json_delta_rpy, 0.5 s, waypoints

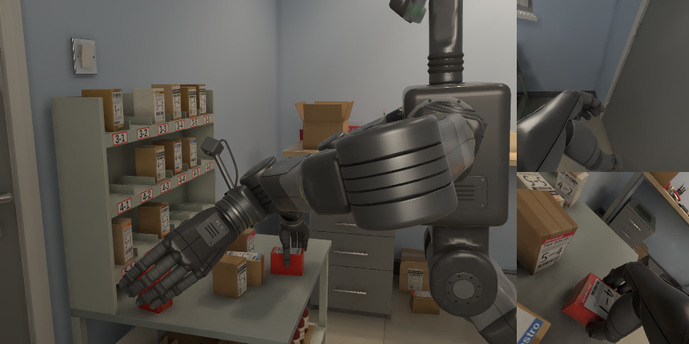R 377 -236 740, 0 0 -100, 12 -99 0, 53, tips 15 9 125, 21 76 126, 4 78 125, -13 76 122, -28 90 109. L 445 418 961, 77 0 -64, 0 -100 0, 75, tips 15 -2 125, 21 -92 126, 4 -92 125, -13 -92 122, -28 -94 108. Base. Camera 103 998 1237, 27 -94 -19, -96 -28 -1

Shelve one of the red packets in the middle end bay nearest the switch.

{"right": {"position": {"x": 1.8, "y": -2.1, "z": 20.4}, "rotation": {"roll": 0.8, "pitch": -1.5, "yaw": 3.0}, "grip": 0.36, "thumb": {"thumb_x": 1.0, "thumb_y": 18.3, "thumb_z": -2.2}, "index": {"index_x": 0.1, "index_y": -10.1, "index_z": -2.4}, "middle": {"middle_x": 0.0, "middle_y": -5.8, "middle_z": -0.7}, "ring": {"ring_x": 0.0, "ring_y": -3.2, "ring_z": -0.9}, "little": {"little_x": 0.1, "little_y": 0.2, "little_z": 0.1}}, "left": {"position": {"x": 0.1, "y": 0.2, "z": -0.1}, "thumb": {"thumb_x": 0.0, "thumb_y": 0.3, "thumb_z": 0.1}, "index": {"index_x": 0.0, "index_y": -0.2, "index_z": 0.0}, "middle": {"middle_x": 0.0, "middle_y": -0.2, "middle_z": 0.0}, "ring": {"ring_x": 0.1, "ring_y": 0.4, "ring_z": -0.1}, "little": {"little_x": 0.5, "little_y": -0.4, "little_z": 0.0}}, "base": {"forward": 0.0, "left": -0.1, "turn_left": 0.0}}
